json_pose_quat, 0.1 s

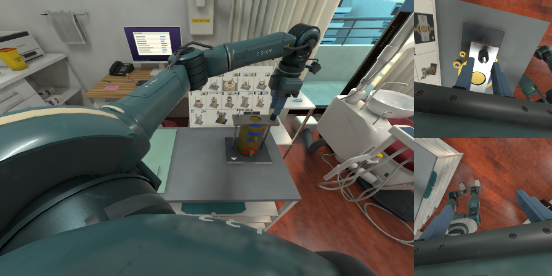R 373 -304 476, 0 0 -100, 0 -100 0, 110. L 585 174 232, 0 0 -100, -76 -65 1, 30. Base. Head 42 45. Camera 90 54 530, 52 47 -71, 67 -74 0
{"right": {"position": [0.373, -0.304, 0.476], "rotation": [0.000, -1.000, 0.001, 0.000], "gripper": 0.110}, "left": {"position": [0.585, 0.174, 0.232], "rotation": [0.003, 0.909, -0.416, -0.001], "gripper": 0.030}, "base": [0.000, 0.000, 0.000], "head": [0.735, 0.785]}

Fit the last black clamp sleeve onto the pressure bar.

{"right": {"position": [0.373, -0.303, 0.476]}, "left": {"position": [0.563, 0.211, 0.257], "rotation": [0.003, 0.906, -0.424, -0.001], "gripper": 0.034}}
